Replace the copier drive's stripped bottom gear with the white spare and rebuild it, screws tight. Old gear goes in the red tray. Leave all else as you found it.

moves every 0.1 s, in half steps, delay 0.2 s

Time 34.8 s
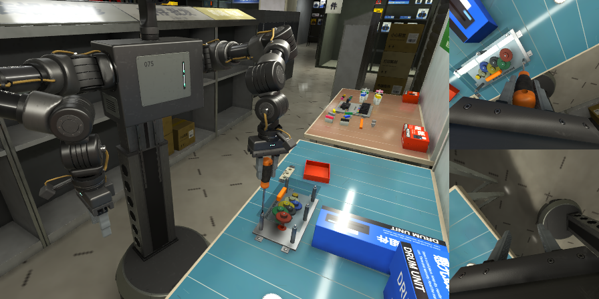C527 R422620380500600500430500571055e368529368 L532607424501600500404500474033e543519482

L500498500500624500500
L500500500500626500500
L500500500500626500500e484472499
L501498502500624500500
L501498502500624500500
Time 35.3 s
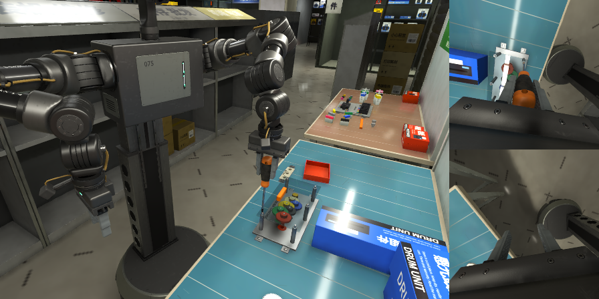C527 R422620380500600500430500571055e368529368 L531607424500600500419500559033e540513481

L500498503500624500500e492486499
L500500500498624501500e497496500
L502500499498624501500e503504500
L503500500500624500500e502506499
L502498499500624500500
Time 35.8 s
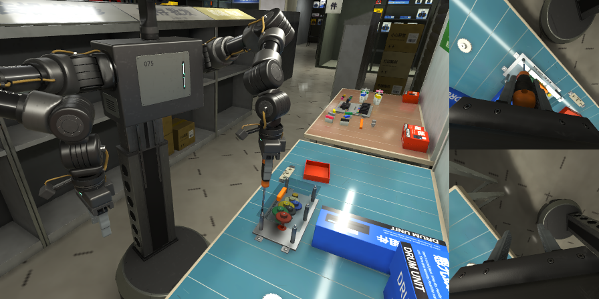C527 R422620380500600500430500571055e368529368 L532607424500600500510500599033e537509481

L500500500500624500500e496496498
L500498500500626500500e499500498
L500498500499626498500e500500500
L500500500500626500500e501502502
L500500500500624500500e500502500
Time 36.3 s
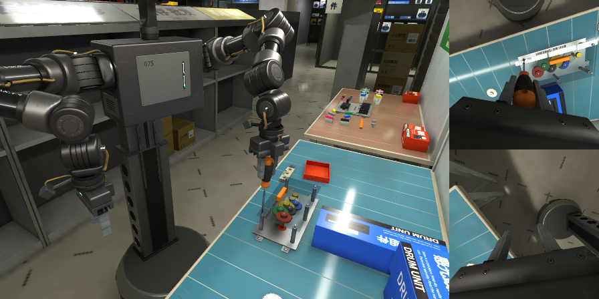C527 R422620380500600500430500571055e368529368 L532607424500600501586500551033e537509480

L500498500500624500500e503502500
L500498500500626500500
L498500501500626500500e498496501
L498500501500620500500e500502500
L500506500500594500500e506510501
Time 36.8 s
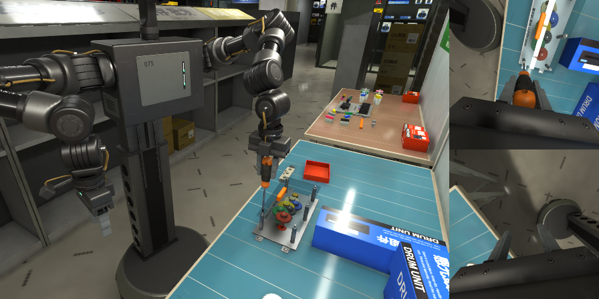C527 R422620380500600500430500571055e368529368 L532607424501600500587500451033e537508480

L502510499500556500500
L501510502500486500500
L501504502500422500500
L501504502500382500500
L501504502501374502500
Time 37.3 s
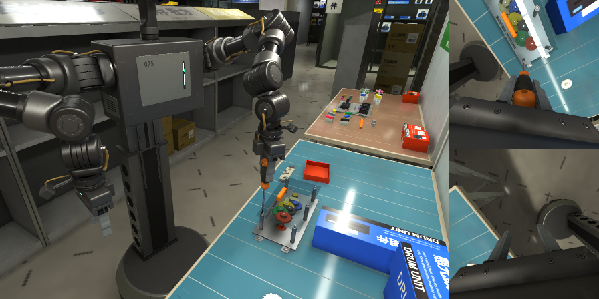C527 R422620380500600500430500571055e368529368 L532608424501600500534500406033e537510480

L501504502501374502500
L500504503500372500500e514526502
L500504503500372500500
L500504503500372500500
L501504502500372500500e510518503
